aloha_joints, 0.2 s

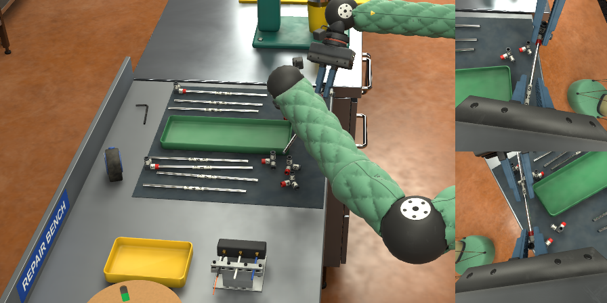R joints 78 -15 -67 42 -84 80 -65, 858 426 979, -28 55 -79, 89 45 0, 12. L joints 61 71 -60 92 -70 66 -51, 815 513 970, 28 -57 -77, -89 -45 1, 20. Torso joints 653. Camera -307 1536 1990, 66 -46 -60, -60 -80 -5
[1.073, 1.241, -1.043, 1.604, -1.217, 1.155, -0.886, 0.18, 1.354, -0.260, -1.173, 0.733, -1.460, 1.398, -1.136, 0.11, 0.653]

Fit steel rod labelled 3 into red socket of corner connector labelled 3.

[1.070, 1.241, -1.044, 1.603, -1.217, 1.153, -0.887, 0.18, 1.353, -0.259, -1.171, 0.733, -1.458, 1.398, -1.137, 0.00, 0.653]
